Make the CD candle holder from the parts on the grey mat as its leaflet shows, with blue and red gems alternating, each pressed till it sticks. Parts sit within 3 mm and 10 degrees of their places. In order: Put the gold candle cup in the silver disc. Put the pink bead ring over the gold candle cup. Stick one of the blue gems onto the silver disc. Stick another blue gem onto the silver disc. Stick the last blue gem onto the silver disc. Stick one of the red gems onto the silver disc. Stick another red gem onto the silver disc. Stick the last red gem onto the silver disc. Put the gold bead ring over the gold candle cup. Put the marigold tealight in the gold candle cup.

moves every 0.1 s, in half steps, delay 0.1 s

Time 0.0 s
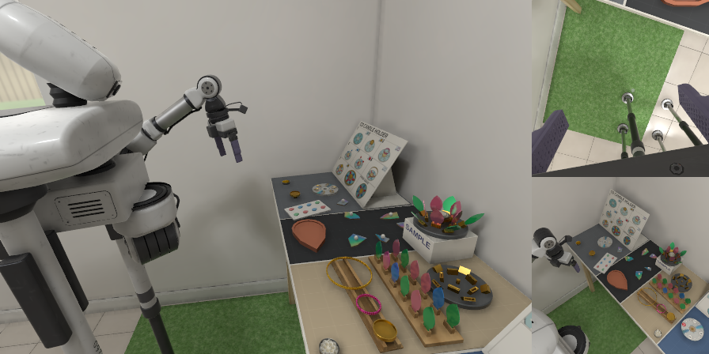C522 R467570457513599504555496416110e382560449

hold
R500496500
R500484500e500484500
R500468500e500468500
R500454500e500454500
R500446500e502450499
R500448500e503452500
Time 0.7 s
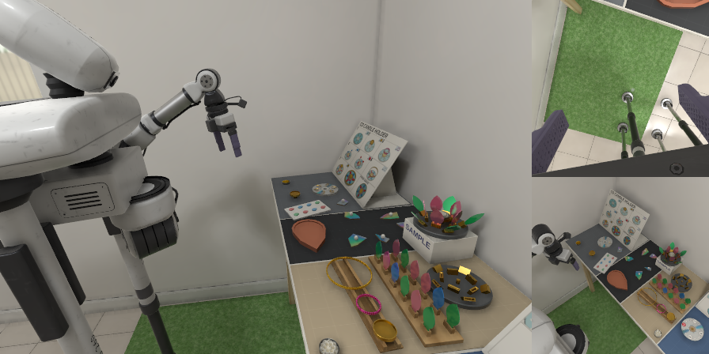C522 R467563457513599504555496416110e382552449

R500452500e502454499
R500458500e500458500
R500460500e500458500
R500458500e500458500
R500462500e498460501
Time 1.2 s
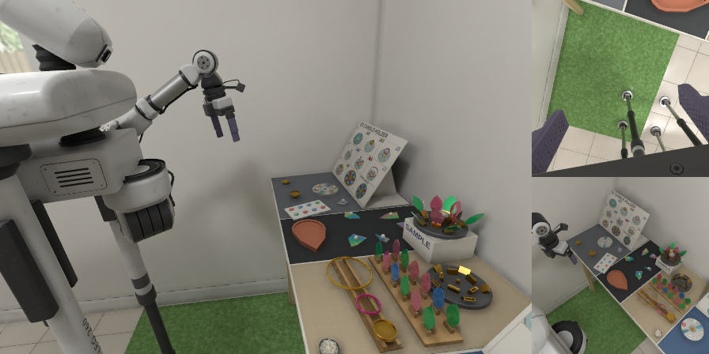C522 R467551457513599504555496416110e382541449

R500458500e500458500
R500458500e500458500
R500462500e500460500
R500474500e496470501
hold
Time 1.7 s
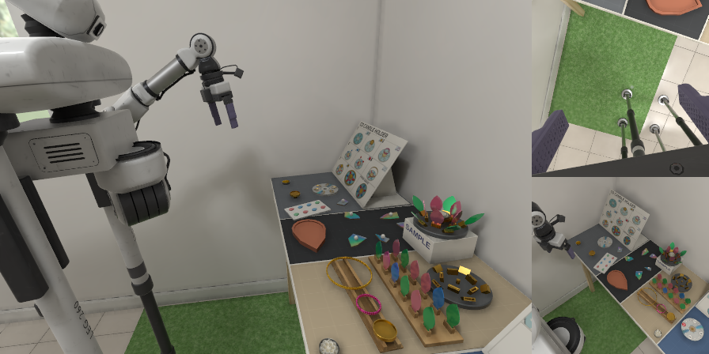C522 R467542457513599504555496416110e382533449

hold
hold
hold
hold
hold
Re506510508
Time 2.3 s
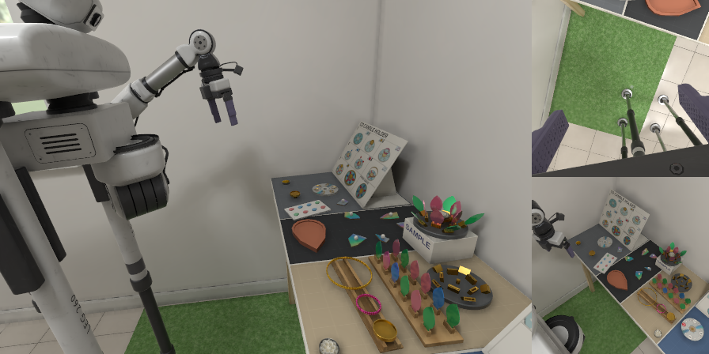C522 R467541457513599504555496416110e382531449

R500500500e512522516
Re515522516
hold
hold
hold
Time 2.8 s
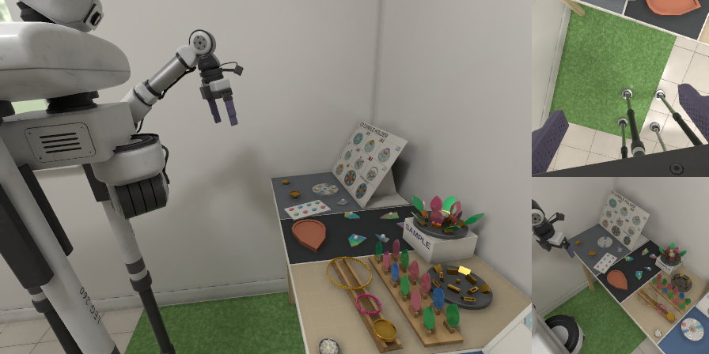C522 R467541457513599504555496416110e384534452

B502502500
B507508500
B515516500
B522525500
B529532500
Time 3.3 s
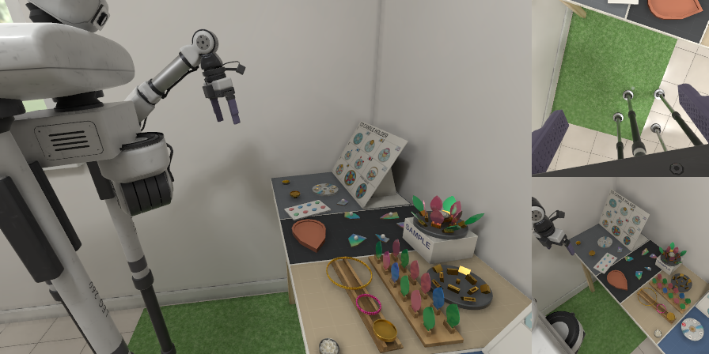C522 R469541461513599504555496416110e386534455

B534537500
B537540500
B538541500
B536540500
B533537500
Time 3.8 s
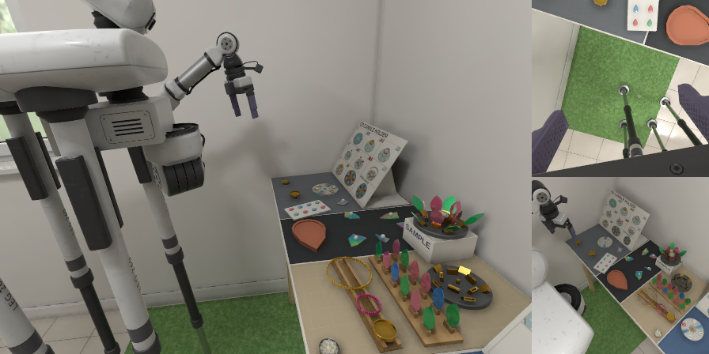C522 R485541486513599503555496416110e401534480

B528531499
B523524499
B515516500
B507508500
hold
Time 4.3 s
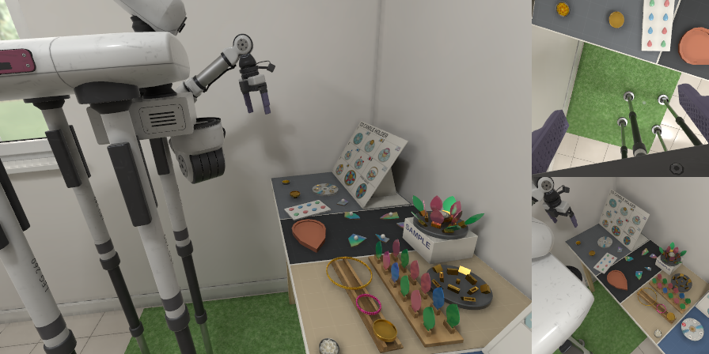C522 R493541499513599503555496416110e410534493

hold
hold
hold
hold
hold
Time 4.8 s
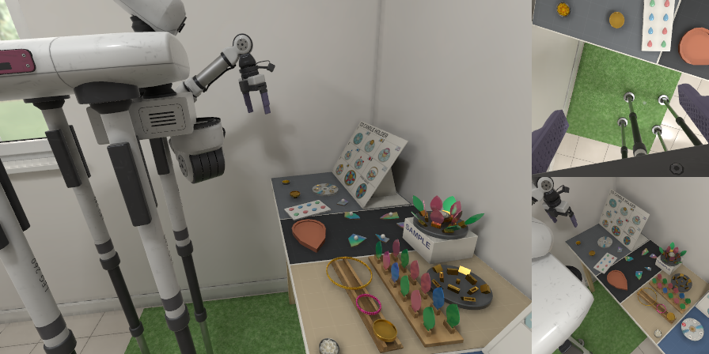C522 R493541498513599504555496416110e409534493

hold
R506500491500502500500e499490496
R513502478502506499460e496480491
R525504454503512500460e494458482
R536508431504518499460e494438472
R550520410504522499500e505438476
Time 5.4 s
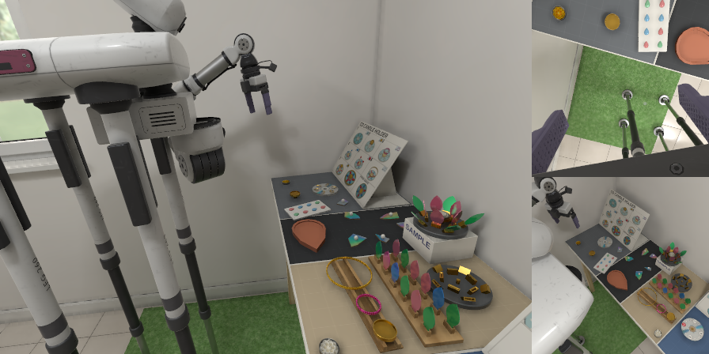C522 R496542492513599504550497413110e409526490

R558532397503526498500e524460495
R560544390502528496460e548490521
R559552388502528496500e562506536
R555560391502528496500
R555566394502526496500
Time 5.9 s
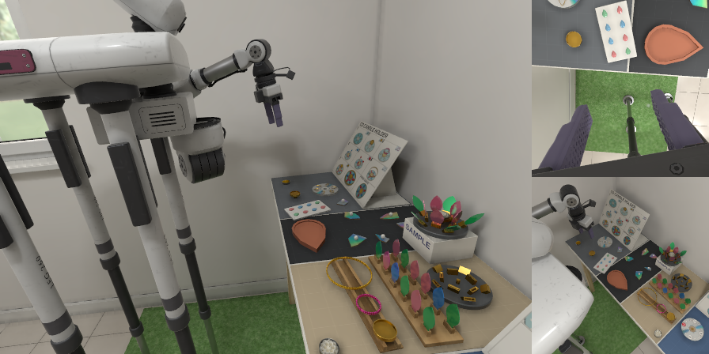C522 R508550469515599504532499405056e416522492

R552570396501526494500e583502530
R549572396499526496500e603518538
R548576394498526494500e611518531
R546578395498524494500e620516523
R542578396498524494500e621508511
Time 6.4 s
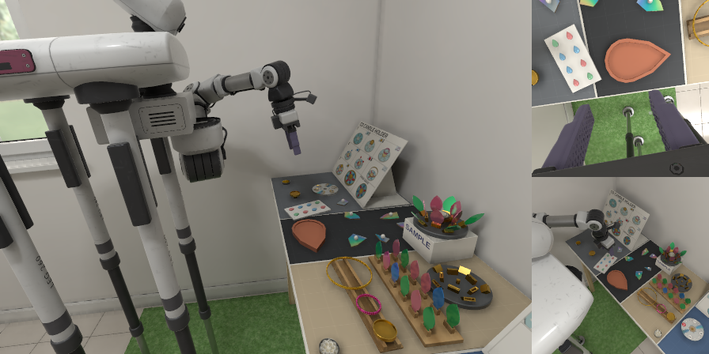C522 R521570440520598501508499400056e445523500

R539578396498526494500e636522508
R539580396498526494500e646530498
R538582394496524495500e648528484
R537580392496524495500e644514465
R534578392498524494500e641508451
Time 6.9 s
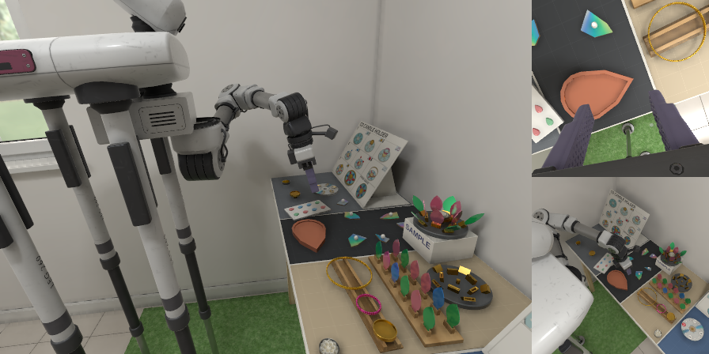C522 R531590415523597495487498401056e480527498

R533576390498526494500
R531574389498526494500
R531572384498526494500
R529566383498526494500
R530562380498526494500
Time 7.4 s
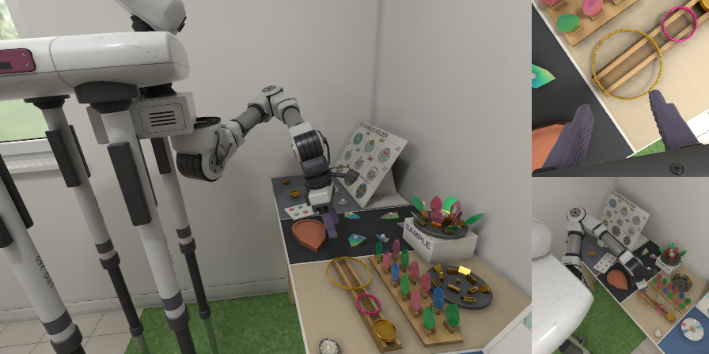C522 R538609387525596489466498406056e514532479

R529556378498526494500
R527546377498526494500
R528536381500526493500
R532524396500520493500
R533514418499514496500
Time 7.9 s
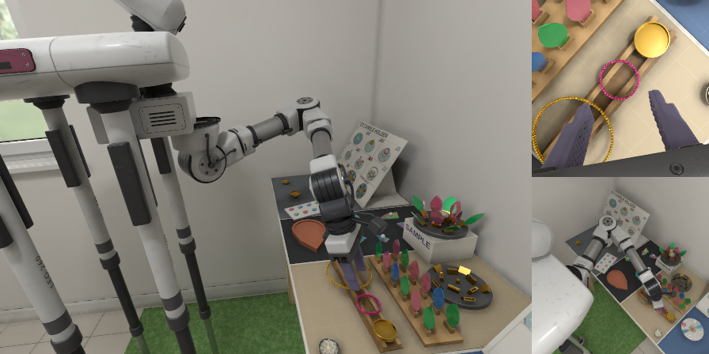C522 R545620358526595483445500416056e534541453

R528506444498508497500
R518502467
R508500484
hold
hold
